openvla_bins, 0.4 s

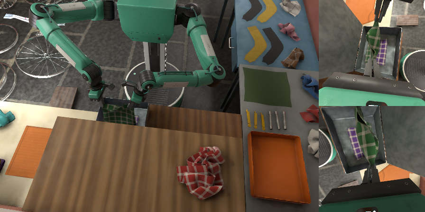R -309 -11 1191, 4 69 72, -14 72 -68, 3. L -154 -4 1172, -47 56 68, 12 -73 68, 3. Base. Camera 1277, -1 -47 -88

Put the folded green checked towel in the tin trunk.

132 112 158 138 129 127 4 132 111 158 138 129 128 6 128 128 128
